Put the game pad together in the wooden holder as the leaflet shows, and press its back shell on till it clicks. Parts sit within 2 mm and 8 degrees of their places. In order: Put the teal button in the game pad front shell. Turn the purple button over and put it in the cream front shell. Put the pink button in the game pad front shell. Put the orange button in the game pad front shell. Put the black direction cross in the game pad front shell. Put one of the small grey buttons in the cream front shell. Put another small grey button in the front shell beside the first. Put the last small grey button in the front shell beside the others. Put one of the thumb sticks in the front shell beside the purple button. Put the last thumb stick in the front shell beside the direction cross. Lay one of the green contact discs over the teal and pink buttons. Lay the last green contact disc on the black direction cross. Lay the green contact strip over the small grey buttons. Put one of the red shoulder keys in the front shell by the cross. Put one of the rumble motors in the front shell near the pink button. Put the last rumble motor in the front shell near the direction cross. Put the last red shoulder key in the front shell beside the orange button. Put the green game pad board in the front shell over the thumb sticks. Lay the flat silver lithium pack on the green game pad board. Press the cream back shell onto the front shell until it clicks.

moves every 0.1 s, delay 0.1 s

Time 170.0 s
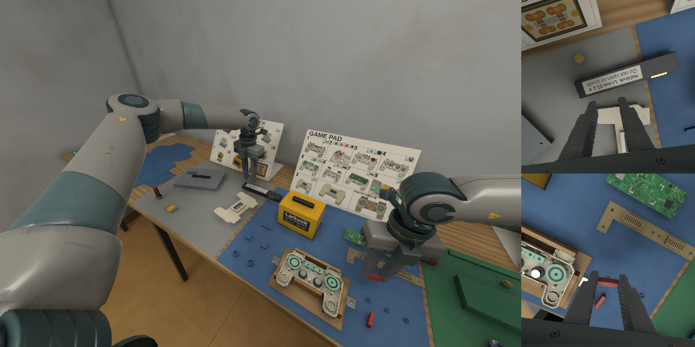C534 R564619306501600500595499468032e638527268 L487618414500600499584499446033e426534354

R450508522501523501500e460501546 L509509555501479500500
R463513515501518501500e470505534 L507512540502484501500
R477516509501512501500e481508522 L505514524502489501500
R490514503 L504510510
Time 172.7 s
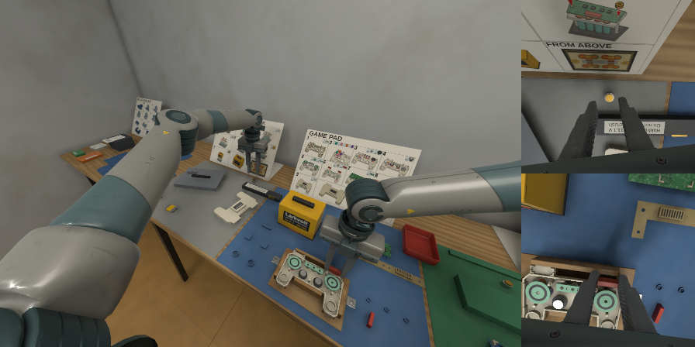C534 R551629311500600500586500448032e625531283 L489623428500600500593500464033e442543357

hold
hold
hold
R500500499501500500504 L501503498
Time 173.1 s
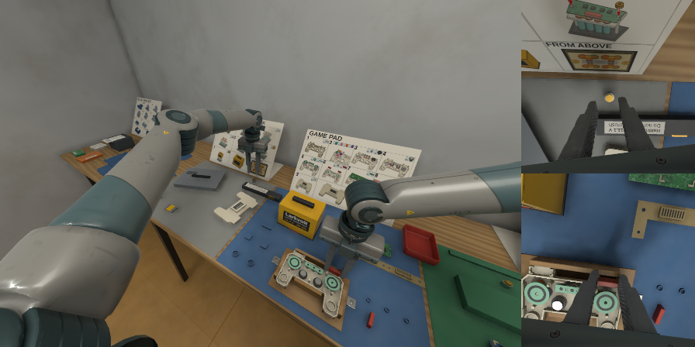C534 R551629311500600500586500448032e625531283 L489623428500600500593500464033e442543357

L501510497
L501520497
R500499499 L501527498e507515501
L501527498
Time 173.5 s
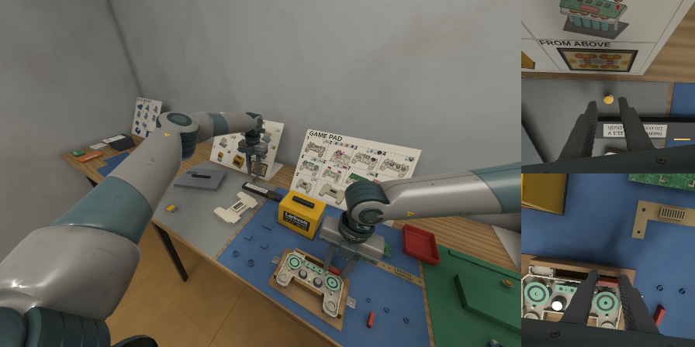C534 R551629311500600500586500448036e625531283 L490628427500600500593500464033e442546357

R500498499 L500522498
R500492499 L500513498
R502485498 L499506499
R511475498500503500500 L500502499
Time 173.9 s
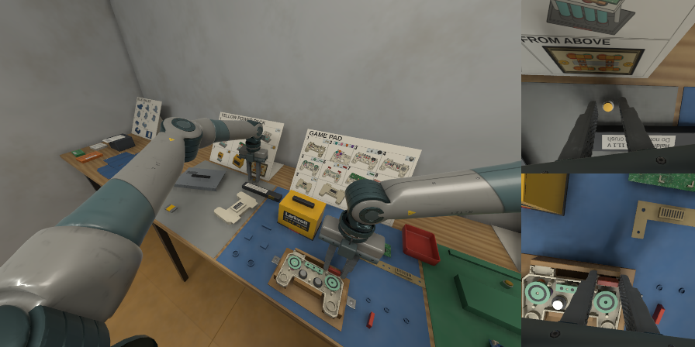C534 R551627311500600500586500448036e625530282 L490635427500600500593500464033e443549357

R524469497500506500500 L500500499500500500482
R541472497500509500500e530488464
R555479496500510501500e536493455
R564489495499511500500e540501451
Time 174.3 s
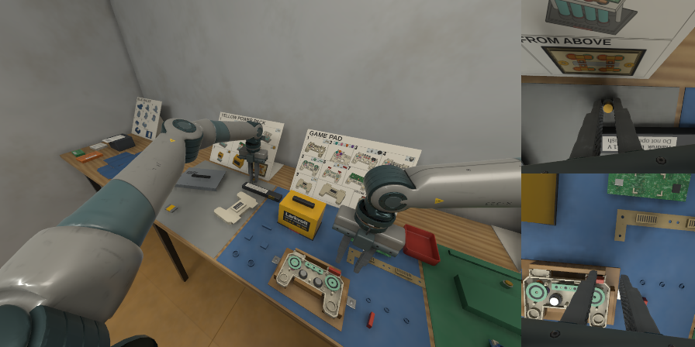C534 R566618311500600501580500440036e634526272 L490635427500600500593500464017e443549358

R568495495499511500500e539508450
R569499495500511500500e535512451
R569499496500511500500e532512451
R568499495500511499500e527511454
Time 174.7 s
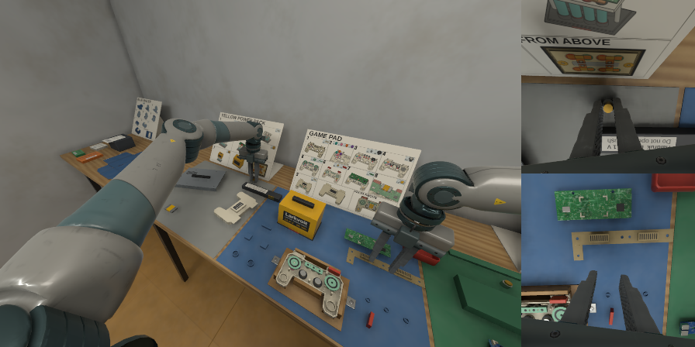C534 R586618310499600500573501431036e647529254 L490635427500600500593500464017e443549358

R568499496500511499500e523511456 L499497498
R568500495500510499500e520511458 L499492498
R568499496500510499500e517511461 L499484498
R568499495500511499500e514511465 L500471495500498500500
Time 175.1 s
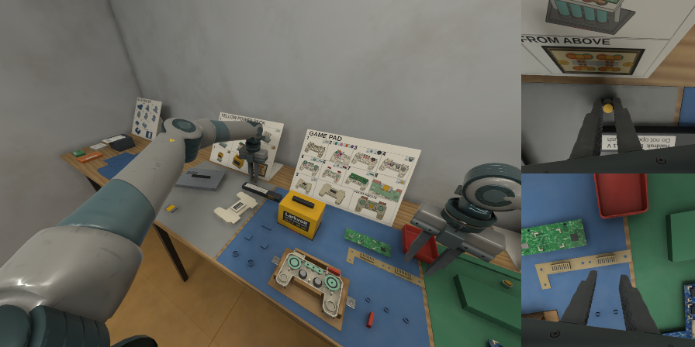C534 R609618309499600500564501423036e655532238 L490633427500600500593500464017e443548358

R568499496500511499500e512512468 L502460489500496500500
R568499496500511499500e509510473 L505454475500494500500
R568499496500511499500e508510475 L507457460500493500500
R568499495500511499500e506508480 L509469446500493500500
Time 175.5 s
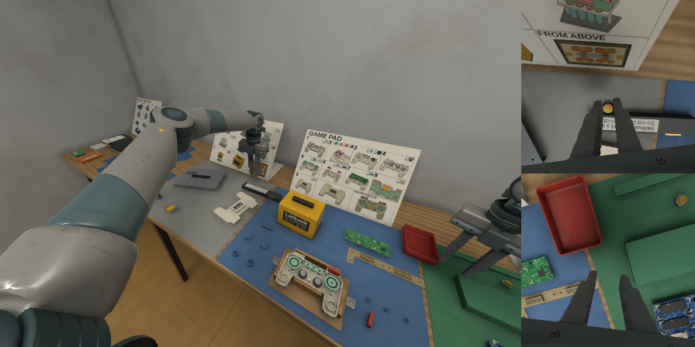C534 R632618308499600500553500415036e658536227 L491620421500600500595501470017e437538356

R567499496500511499500 L511481439500493500500
R567500496500511499500 L512492434499493499500
R566501497500511499500 L513497433499492499500e480482492
R562504497500510499500 L513499432499492499500e485483492
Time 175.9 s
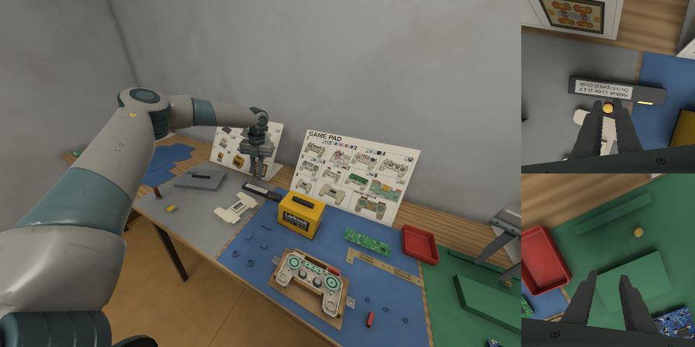C534 R655618306499600500542500409036e660539222 L495616401500600501597501478017e426529353

R555508497501509498500 L513499432499492500500e491484493
R540512497501507498500 L512500432498493500500e495485494
R524513499501505498500 L512500432498493500500
R509510500 L512500432498493500500
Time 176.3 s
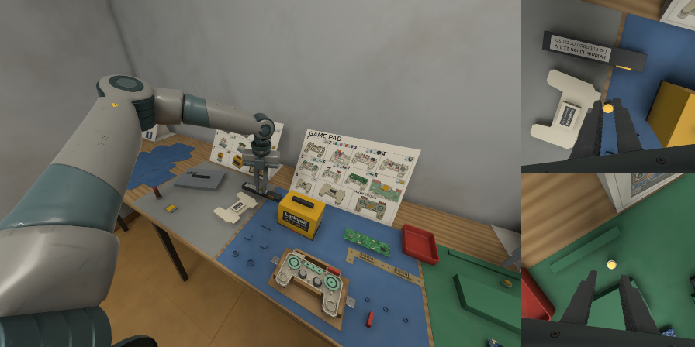C534 R670622306499600500533500406036e660542221 L500615378500600501599501486017e423522350

R502505500500501499500 L513500432499492500500
L513500433499492499500e510485496
L513500432499493499500
L513500432499493499500
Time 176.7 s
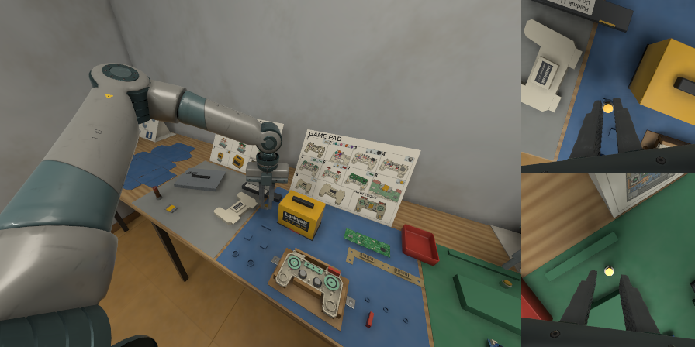C534 R671624306500600500533500405036e660542222 L504616356500600501600500495017e425517348

L513499432499493500500
L512499433499492500500e528484496
L513500433499492500500e534482495
L512502432499493500500
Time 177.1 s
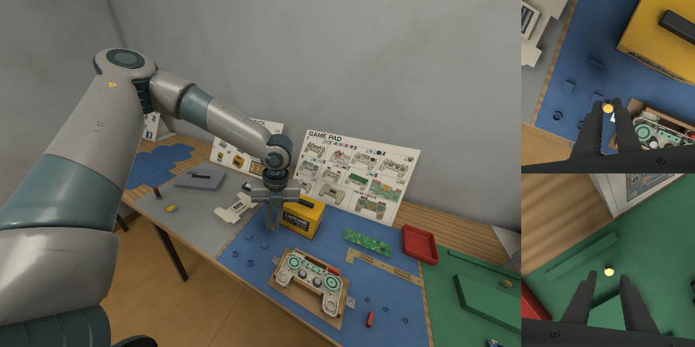C534 R671624306500600500533500405036e660542222 L509615334500600501600500504017e434510347

L513504433499493500500
L511511438499493499500
L510518446499493499500
L506523462
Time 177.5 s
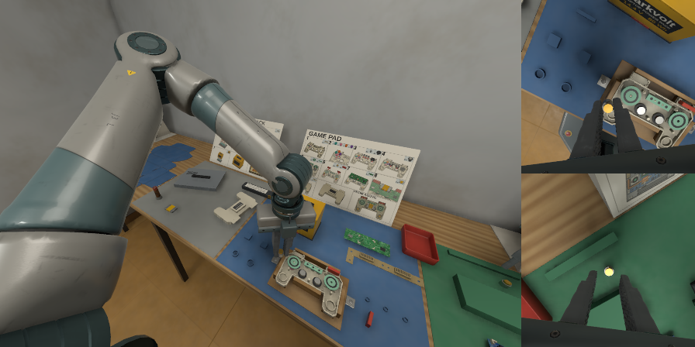C534 R671624306500600500533500405036e660542222 L513619313500600501599500512017e449506345

L503523478498497500500
L500518491499498500500
L499511497
hold
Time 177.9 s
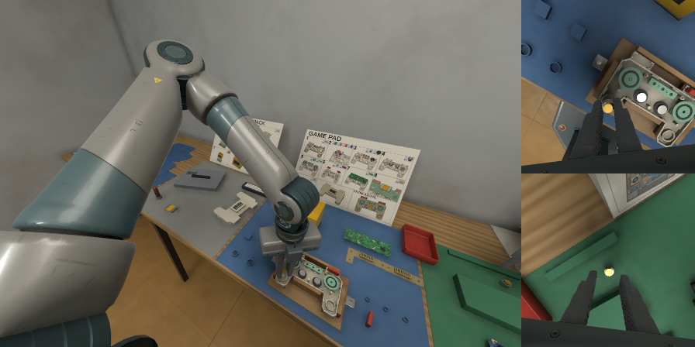C534 R671624306500600500533500405036e660542222 L514625307499600500599501516017e456510346

L499501499
hold
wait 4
R498498500 L499499500
R497498501 L498500501
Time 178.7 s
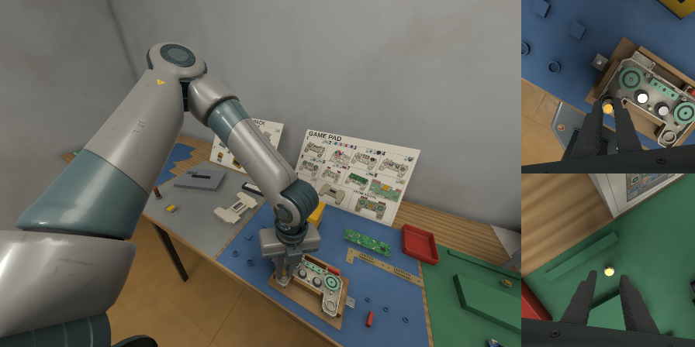C534 R671623306500600500533500405036e660542222 L514626308500600500599500516017e456510347

hold
hold
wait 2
R499498499 L499500499
L499502499
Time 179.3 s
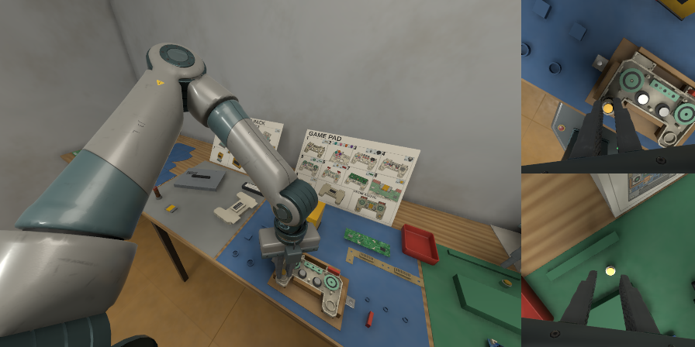C534 R671623306500600500533500405036e660542222 L514626308500600500599500516017e456511347

L499505499e504502501
L499506499
L499506500
L499505500
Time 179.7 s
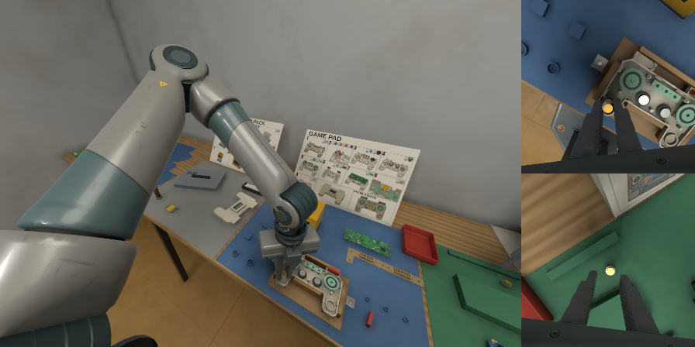C534 R671623306500600500533500405036e660542222 L514628308500600500599500516017e457511347

L499504499
L499504499
L499503499
hold
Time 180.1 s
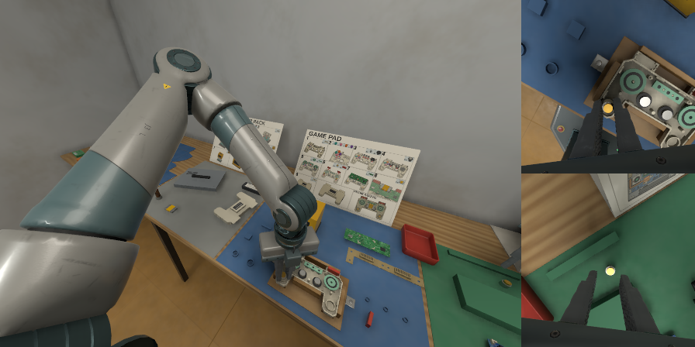C534 R671623306500600500533500405036e660542222 L514630308500600500599500516017e458513347

hold
hold
R499504499 L499500500500500500504
R500510498
R500519497
